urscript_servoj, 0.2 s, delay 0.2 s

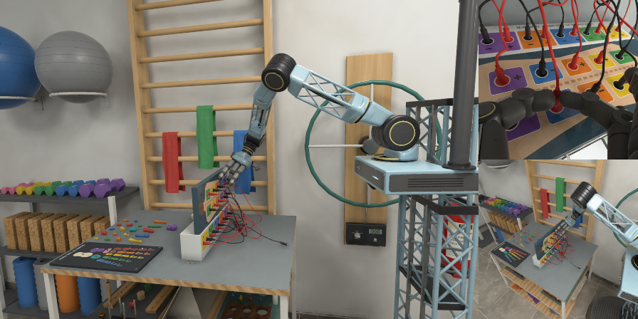R joints -1 57 -50 103 -86 -71 0, 750 -273 1054, 50 36 -79, -1 91 42, 4, tips 0 -16 158, 30 94 176, 0 11 161, -30 94 177. Torso joints 666. Camera 542 1211 1394, 10 -98 -15, -99 -10 -4
servoj([-0.0196, 0.9970, -0.8711, 1.7956, -1.4937, -1.2404, -0.0008])
rq_move(248)
set_thumb([0.000, -0.016, 0.158])
set_index([0.030, 0.094, 0.176])
set_middle([0.000, 0.011, 0.161])
set_ring([-0.030, 0.094, 0.177])
set_torso([0.666])

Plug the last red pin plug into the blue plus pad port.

servoj([-0.0167, 1.0018, -0.8651, 1.7831, -1.4893, -1.2392, 0.0170])
rq_move(255)
set_thumb([0.000, -0.008, 0.153])
set_middle([0.000, -0.003, 0.153])
